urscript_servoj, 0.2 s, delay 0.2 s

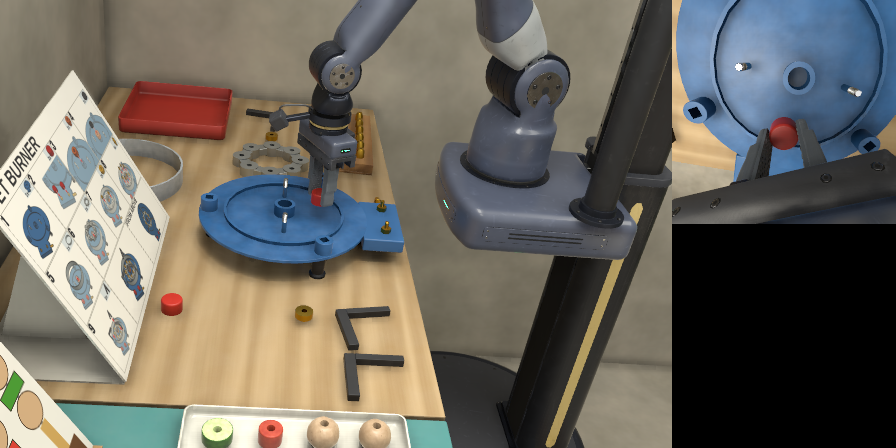R joints -15 36 110 0 34 -14, 398 94 99, 0 0 -100, 49 -87 0, 31. Torso joints 550. Base. Camera 486 1201 701, -9 -86 -51, -99 4 11
servoj([-0.2686, 0.6222, 1.9267, 0.0069, 0.5952, -0.2491])
rq_move(184)
set_torso([0.550])
set_base([0.000, 0.000, 0.0000])

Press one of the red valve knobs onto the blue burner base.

servoj([-0.3217, 0.5767, 1.9942, 0.0075, 0.5734, -0.1967])
rq_move(253)
set_base([0.000, 0.000, 0.0001])
